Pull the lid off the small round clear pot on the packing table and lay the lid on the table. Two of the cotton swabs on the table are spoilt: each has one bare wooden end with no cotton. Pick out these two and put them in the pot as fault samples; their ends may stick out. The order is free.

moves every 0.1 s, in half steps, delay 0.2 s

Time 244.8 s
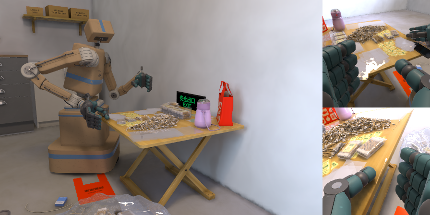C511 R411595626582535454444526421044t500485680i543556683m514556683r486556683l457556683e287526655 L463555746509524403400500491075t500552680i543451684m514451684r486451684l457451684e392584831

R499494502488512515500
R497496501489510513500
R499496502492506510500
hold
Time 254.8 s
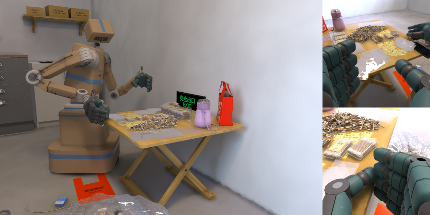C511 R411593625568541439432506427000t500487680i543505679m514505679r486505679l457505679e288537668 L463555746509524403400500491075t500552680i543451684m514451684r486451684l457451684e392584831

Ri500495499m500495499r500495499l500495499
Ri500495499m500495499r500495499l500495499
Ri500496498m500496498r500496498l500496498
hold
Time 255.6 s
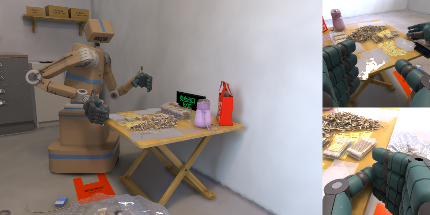C511 R411593625568541439432505427000t500486680i543504679m514504679r486504679l457504679e288536667 L463555746509524403400500491075t500552680i543451684m514451684r486451684l457451684e392584831

hold
Ri500499500m500499500r500499500l500499500
Ri500498500m500498500r500498500l500498500
hold
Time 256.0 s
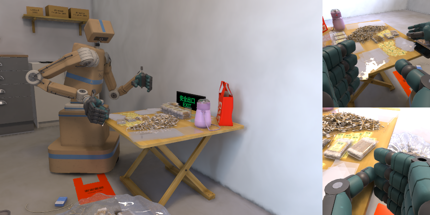C511 R411593625568540439432505427000t500488680i543506679m514506679r486506679l457506679e288537668 L463555746509524403400500491075t500552680i543451684m514451684r486451684l457451684e392584831

Ri500498500m500498500r500498500l500498500
Ri500497500m500497500r500497500l500497500
Ri500496500m500496500r500496500l500496500
Ri500495500m500495500r500495500l500495500
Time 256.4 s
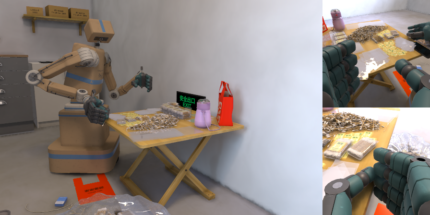C511 R411593625568541439432506427000t500487680i543505679m514505679r486505679l457505679e288537668 L463555746509524403400500491075t500552680i543451684m514451684r486451684l457451684e392584831

Ri500495499m500495499r500495499l500495499
hold
Ri500497497m500497497r500497497l500497497
Ri500500498m500500498r500500498l500500498
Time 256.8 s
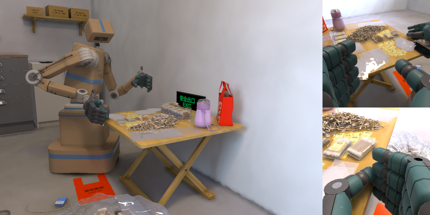C511 R410593625568541439432505427000t500486680i543503680m514503680r486503680l457503680e288536668 L463555746509524403400500491075t500552680i543451684m514451684r486451684l457451684e392584831

Ri500503499m500503499r500503499l500503499
Ri500503499m500503499r500503499l500503499
Ri500502499m500502499r500502499l500502499
hold
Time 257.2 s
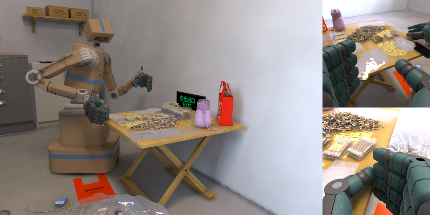C511 R411593625568541439432505427000t500487680i543505679m514505679r486505679l457505679e288537667 L463555746509524403400500491075t500552680i543451684m514451684r486451684l457451684e392584831

Ri500498500m500498500r500498500l500498500
hold
hold
Ri500498500m500498500r500498500l500498500
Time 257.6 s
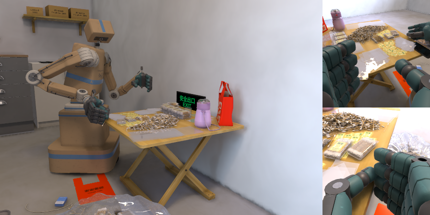C511 R411593625568540439432506427000t500488679i543506679m514506679r486506679l457506679e288537668 L463555746509524403400500491075t500552680i543451684m514451684r486451684l457451684e392584831

Ri500497500m500497500r500497500l500497500
Ri500495500m500495500r500495500l500495500
Ri500495500m500495500r500495500l500495500
hold
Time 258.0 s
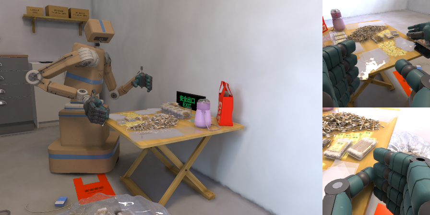C511 R411593625568541439432505427000t500487680i543505679m514505679r486505679l457505679e288537668 L463555746509524403400500491075t500552680i543451684m514451684r486451684l457451684e392584831

Ri500496499m500496499r500496499l500496499
Ri500498497m500498497r500498497l500498497
Ri500502499m500502499r500502499l500502499
Ri500505499m500505499r500505499l500505499
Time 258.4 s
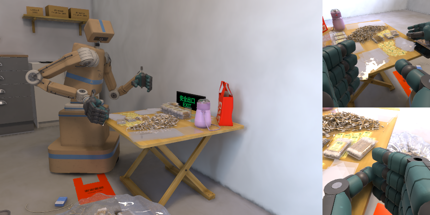C511 R410593625568541439432505427000t500486680i543503680m514503680r486503680l457503680e288536668 L463555746509524403400500491075t500552680i543451684m514451684r486451684l457451684e392584831

hold
Ri500502499m500502499r500502499l500502499
Ri500499500m500499500r500499500l500499500
Ri500497500m500497500r500497500l500497500
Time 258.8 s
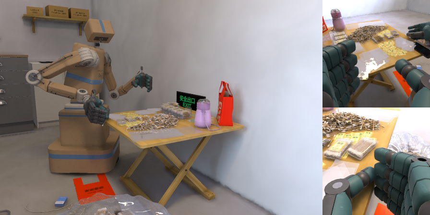C511 R411593625568541439432505427000t500488679i543507679m514507679r486507679l457507679e288537668 L463555746509524403400500491075t500552680i543451684m514451684r486451684l457451684e392584831

hold
hold
Ri500497500m500497500r500497500l500497500
Ri500496500m500496500r500496500l500496500
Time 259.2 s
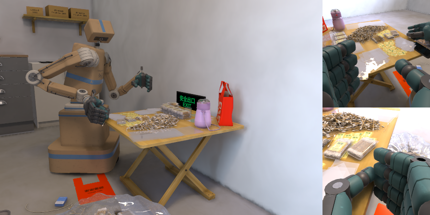C511 R411593625568540439432506427000t500488679i543506679m514506679r486506679l457506679e288537668 L463555746509524403400500491075t500552680i543451684m514451684r486451684l457451684e392584831

Ri500495499m500495499r500495499l500495499
hold
Ri500496498m500496498r500496498l500496498
Ri500497497m500497497r500497497l500497497
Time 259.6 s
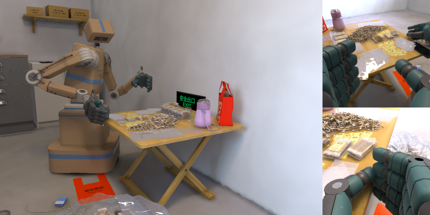C511 R411593625568541439432505427000t500486680i543504680m514504680r486504680l457504680e288537668 L463555746509524403400500491075t500552680i543451684m514451684r486451684l457451684e392584831

Ri500499498m500499498r500499498l500499498
Ri500500498m500500498r500500498l500500498
hold
Ri500500499m500500499r500500499l500500499
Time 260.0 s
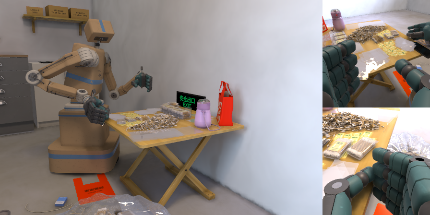C511 R411593625568541439432505427000t500486680i543504679m514504679r486504679l457504679e288537667 L463555746509524403400500491075t500552680i543451684m514451684r486451684l457451684e392584831

Ri500499500m500499500r500499500l500499500
Ri500498500m500498500r500498500l500498500
Ri500497501m500497501r500497501l500497501
Ri500495500m500495500r500495500l500495500
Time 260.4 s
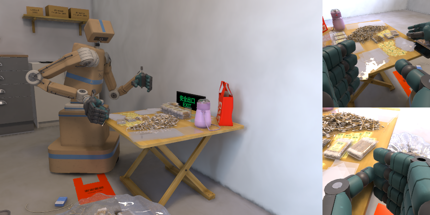C511 R411593625568540439432505427000t500487680i543505679m514505679r486505679l457505679e288537668 L463555746509524403400500491075t500552680i543451684m514451684r486451684l457451684e392584831

Ri500495500m500495500r500495500l500495500
hold
Ri500497498m500497498r500497498l500497498
Ri500500498m500500498r500500498l500500498
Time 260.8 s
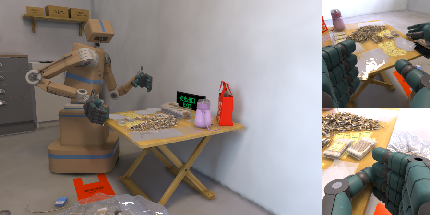C511 R410593625568541439432505427000t500486680i543503680m514503680r486503680l457503680e288536668 L463555746509524403400500491075t500552680i543451684m514451684r486451684l457451684e392584831

Ri500503499m500503499r500503499l500503499
Ri500505499m500505499r500505499l500505499
hold
Ri500501499m500501499r500501499l500501499
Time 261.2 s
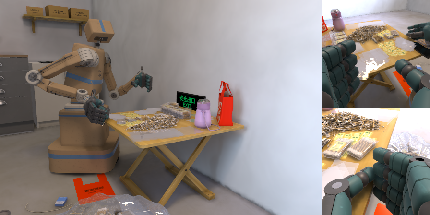C511 R411593625568541439432505427000t500487680i543505679m514505679r486505679l457505679e288537667 L463555746509524403400500491075t500552680i543451684m514451684r486451684l457451684e392584831

Ri500498500m500498500r500498500l500498500
Ri500497500m500497500r500497500l500497500
hold
Ri500498500m500498500r500498500l500498500
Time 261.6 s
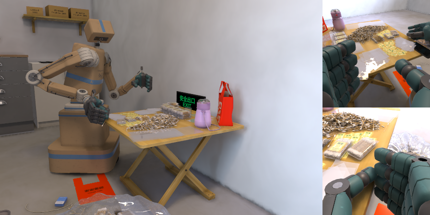C511 R411593625568540439432506427000t500488679i543506679m514506679r486506679l457506679e288537668 L463555746509524403400500491075t500552680i543451684m514451684r486451684l457451684e392584831

Ri500498500m500498500r500498500l500498500
Ri500496500m500496500r500496500l500496500
R498500499i500495499m500495499r500495499l500495499
Ri500495499m500495499r500495499l500495499
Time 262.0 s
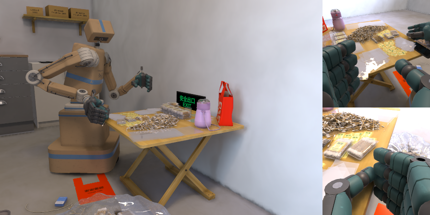C511 R411593625568541439432506427000t500487680i543505679m514505679r486505679l457505679e288537668 L463555746509524403400500491075t500552680i543451684m514451684r486451684l457451684e392584831

R499500502i500495498m500495498r500495498l500495498
R499500502i500496498m500496498r500496498l500496498
R500502500i500498497m500498497r500497497l500498497
Ri500500498m500500498r500500498l500500498
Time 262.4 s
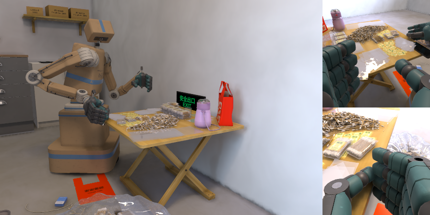C511 R410593625568541439432505427000t500486680i543503680m514503680r486503680l457503680e288537668 L463555746509524403400500491075t500552680i543451684m514451684r486451684l457451684e392584831

R499500502i500501498m500501498r500501498l500501498
R497500501i500501499m500501499r500501499l500501499
Ri500501500m500501500r500501500l500501500
Ri500499501m500499501r500499501l500499501
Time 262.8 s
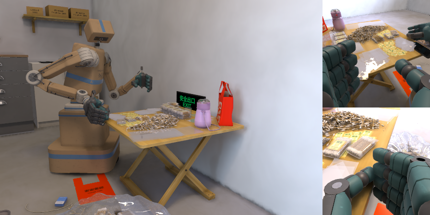C511 R410594625568541439432505427000t500487680i543505678m514505678r486505678l457505678e288537668 L463555746509524403400500491075t500552680i543451684m514451684r486451684l457451684e392584831

hold
hold
R500498500
hold
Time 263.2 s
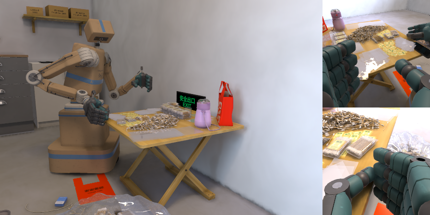C511 R410594625568541439432505427000t500487680i543505679m514505679r486505679l457505679e288537668 L463555746509524403400500491075t500552680i543451684m514451684r486451684l457451684e392584831

hold
hold
R500500500
hold
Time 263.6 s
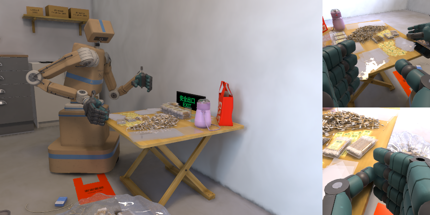C511 R410594625568541439432505427000t500487680i543505679m514505679r486505679l457505679e288537668 L463555746509524403400500491075t500552680i543451684m514451684r486451684l457451684e392584831

hold
Ri500498499m500498499r500498499l500498499
Ri500497499m500497499r500497499l500497499
Rt500498501i500507501m500507501r500507501l500507501
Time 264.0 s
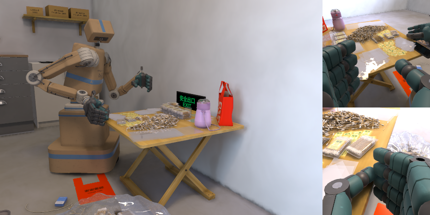C511 R410594625568541439432505427000t500487680i543505679m514505679r486505679l457505679e288537668 L463555746509523403400500491075t500552680i543451684m514451684r486451684l457451684e392584831

hold
Ri500511504m500511504r500511504l500511504
R497496501i500512504m500512504r500512504l500512504
Ri500511503m500511503r500511503l500511503
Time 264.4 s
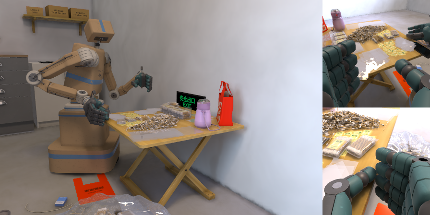C511 R411594625568541439432506427000t500486680i543511680m514511680r486511680l457511680e288537668 L463555746509524403400500491075t500552680i543451684m514451684r486451684l457451684e392584831

Ri500510502m500510502r500510502l500510502
Ri500510502m500510502r500510502l500510502
Ri500510502m500510502r500510502l500510502
Ri500510501m500510501r500510501l500510501
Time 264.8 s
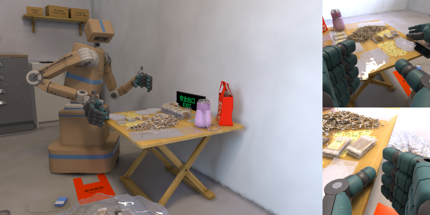C511 R410594625568541439432506427012t500486680i543524684m514524684r486524684l457524684e288537669 L463555746509524403400500491075t500552680i543451684m514451684r486451684l457451684e392584831

Ri500509501m500509501r500509501l500509501
Ri500509500m500509500r500509500l500509500
Ri500509500m500509500r500509500l500509500
Ri500508500m500508500r500508500l500508500
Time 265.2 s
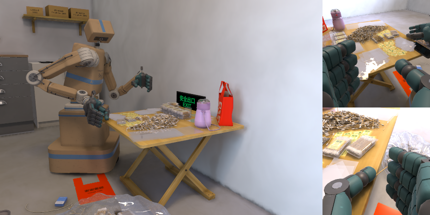C511 R410594625568540439432506427023t500486680i543535686m514535686r486535686l457535686e288537669 L463555746509524403400500491075t500552680i543451684m514451684r486451684l457451684e392584831

R500498500500498500500i500509500m500509500r500509500l500509500
R500498500500496500500i500508499m500508499r500508499l500508499
R498498499500490500500i500508499m500508499r500508499l500508499
R499498497500482500500i500508499m500508499r500508499l500508499
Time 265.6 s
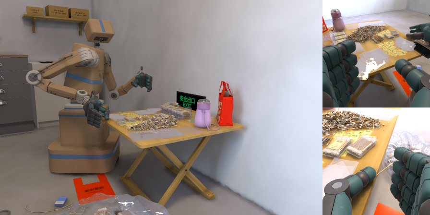C511 R411594625569541440433506426035t500486680i543547686m514547686r486547686l457547686e288536667 L463555746509524403400500491075t500552680i543451684m514451684r486451684l457451684e392584831

R499498497500476500500i500509499m500509499r500509499l500509499
R499498497500474500500i500509499m500509499r500509499l500509499
R499498497500478500500
R498498499500486500500
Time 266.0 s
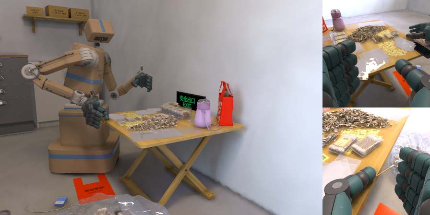C511 R411594624577541451444506417044t500486680i543556684m514556684r486556684l457556684e288527653 L463555746509523403400500491075t500552680i543451684m514451684r486451684l457451684e392584831

R498498499498492499500
R498498499498496499500
Rt500499500
hold
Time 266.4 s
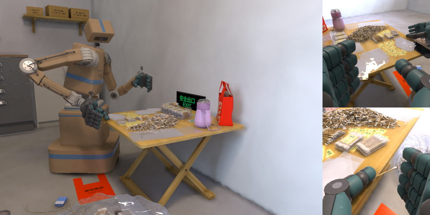C511 R411594624582541459453506412048t500486680i543560684m514560684r486560684l457560684e291518641 L463555746509523403400500491075t500552680i543451684m514451684r486451684l457451684e392584831

hold
hold
R496496505
R495496507
R495496507
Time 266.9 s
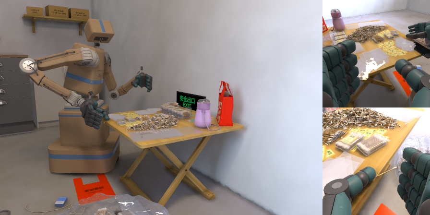C511 R411594624582540459453506412049t500485680i543560684m514560684r486560684l457560684e292517640 L463555746509524403400500491075t500552680i543451684m514451684r486451684l457451684e392584831

R495496507t500501500
hold
hold
hold
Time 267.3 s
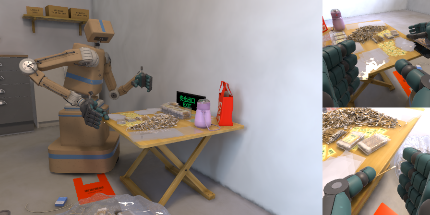C511 R410594625582541459453505412049t500485680i543560684m514560684r486560684l457560684e290518643 L463555746509524403400500491075t500552680i543451684m514451684r486451684l457451684e392584831

hold
hold
hold
R496498505
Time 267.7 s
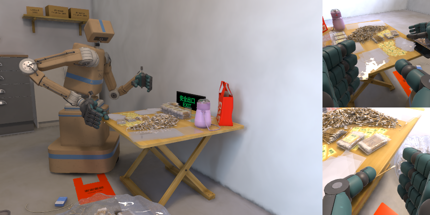C511 R410594625582541459453505412048t500486680i543560684m514560684r486560684l457560684e290518643 L463555746509524403400500491075t500552680i543451684m514451684r486451684l457451684e392584831

R495498507
R495496507t500499500
R495496507
R495496507
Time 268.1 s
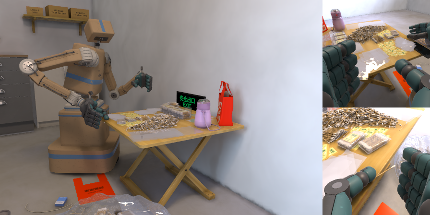C511 R410594626582541459453505412048t500486680i543560684m514560684r486560684l457560684e289519645 L463555746509524403400500491075t500552680i543451684m514451684r486451684l457451684e392584831

R495496507
hold
hold
hold
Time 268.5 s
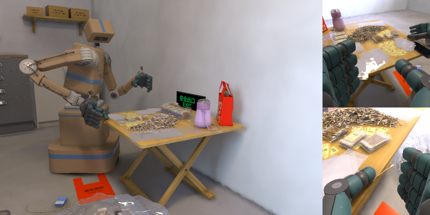C511 R409594627582541459453505412049t500485680i543560684m514560684r486560684l457560684e288519648 L463555746509524403400500491075t500552680i543451684m514451684r486451684l457451684e392584831

hold
hold
R499498502501500498500
R497498501500500494500
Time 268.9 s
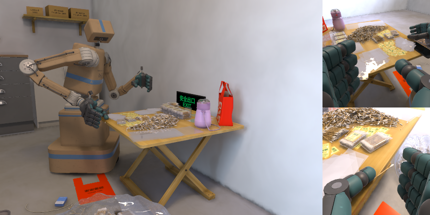C511 R409594627582541459453506412049t500485680i543560684m514560684r486560684l457560684e288519648 L463555746509524403400500491075t500552680i543451684m514451684r486451684l457451684e392584831

R498498499501500492500
R498498499503500492500
R497498501503500492500
R496498501501500492500
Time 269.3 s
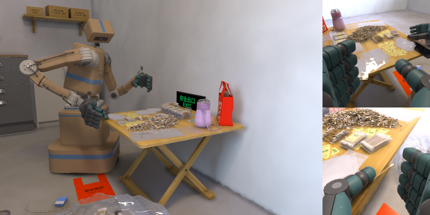C511 R409595627583538459453508412049t500485680i543560684m514560684r486560684l457560684e287521651 L463555746509524403400500491075t500552680i543451684m514451684r486451684l457451684e392584831

R496498501501500492500
R497498501501500492500
R498498499501500492500
R498498499503500492500
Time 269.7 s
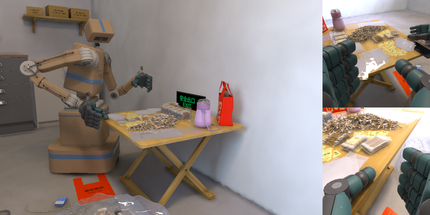C511 R409595627585533460454512412049t500485680i543560684m514560684r486560684l457560684e287522653 L463555746509524403400500491075t500552680i543451684m514451684r486451684l457451684e392584831

R496498501503500492500
R496498501501500492500
R497498501501500492500
R497498501502500494500
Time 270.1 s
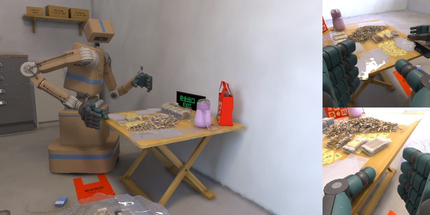C511 R409595627587528460455516412049t500485680i543560684m514560684r486560684l457560684e286524656 L463555746509524403400500491075t500552680i543451684m514451684r486451684l457451684e392584831

R497498501501500496500
hold
hold
hold
